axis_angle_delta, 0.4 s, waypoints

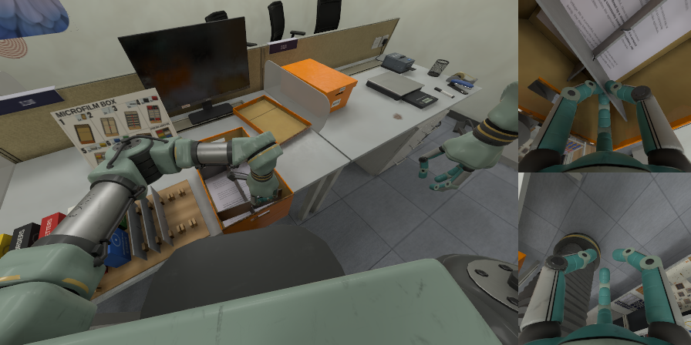R 291 -545 230, -2 1 -100, -86 -50 1, 28, tips 0 -22 147, 19 11 147, -19 11 147. L 380 -76 113, 6 -3 -100, 98 19 5, 0, tips 0 9 146, 5 -4 145, -6 -4 146. Base. Head -10 52. Camera 98 -16 624, 60 -10 -79, -17 -98 0

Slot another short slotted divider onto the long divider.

right position: 0.0 0.0 0.0; thumb: 0.0 0.1 0.0; index: 0.0 0.0 0.0; middle: 0.0 0.0 0.0
left position: 0.0 0.0 -1.2; rotation: -0.72 0.70 0.03 0.1; gripper: 0.7; thumb: 0.0 -1.6 -0.9; index: -1.7 1.1 -1.2; middle: 1.8 1.2 -1.4
base: 0.0 0.0 0.0
